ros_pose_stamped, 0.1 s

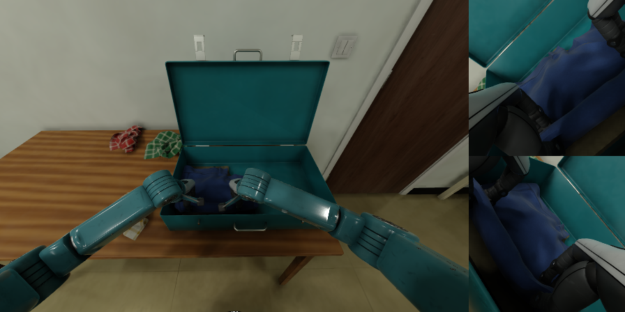R 480 -11 56, -10 -3 -99, 96 27 -10, 3, tips 16 31 124, 21 49 125, 2 48 125. L 477 154 56, -11 -1 -99, -99 -1 11, 5, tips 15 -25 124, 21 -44 123, 5 -45 124. Base. Head 0 43. Camera 160 0 585, 73 0 -68, 0 -100 0
right_pose: {position: {x: 0.4797, y: -0.0108, z: 0.0559}, orientation: {x: -0.601, y: -0.797, z: 0.041, w: 0.032}}
right_gripper: {position: 0.0030}
right_thumb: {thumb_x: 0.0162, thumb_y: 0.0307, thumb_z: 0.1243}
right_index: {index_x: 0.0212, index_y: 0.0495, index_z: 0.1248}
right_middle: {middle_x: 0.0020, middle_y: 0.0479, middle_z: 0.1254}
left_pose: {position: {x: 0.4775, y: 0.1544, z: 0.0562}, orientation: {x: 0.708, y: -0.704, z: -0.037, w: 0.041}}
left_gripper: {position: 0.0046}
left_thumb: {thumb_x: 0.0153, thumb_y: -0.0249, thumb_z: 0.1236}
left_index: {index_x: 0.0207, index_y: -0.0439, index_z: 0.1234}
left_middle: {middle_x: 0.0050, middle_y: -0.0450, middle_z: 0.1238}
base: {forward: 0.0000, left: 0.0000, turn_left: 0.000}
head: {pan: 0.000, tilt: 0.750}

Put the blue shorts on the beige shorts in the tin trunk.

right_pose: {position: {x: 0.4799, y: -0.0112, z: 0.0560}, orientation: {x: -0.601, y: -0.797, z: 0.041, w: 0.032}}
right_gripper: {position: 0.0163}
right_thumb: {thumb_x: 0.0152, thumb_y: 0.0267, thumb_z: 0.1243}
right_index: {index_x: 0.0212, index_y: 0.0615, index_z: 0.1248}
right_middle: {middle_x: 0.0030, middle_y: 0.0659, middle_z: 0.1254}
left_pose: {position: {x: 0.4774, y: 0.1545, z: 0.0563}, orientation: {x: 0.708, y: -0.704, z: -0.038, w: 0.041}}
left_gripper: {position: 0.0176}
left_thumb: {thumb_x: 0.0153, thumb_y: -0.0269, thumb_z: 0.1247}
left_index: {index_x: 0.0207, index_y: -0.0659, index_z: 0.1264}
left_middle: {middle_x: 0.0040, middle_y: -0.0660, middle_z: 0.1258}
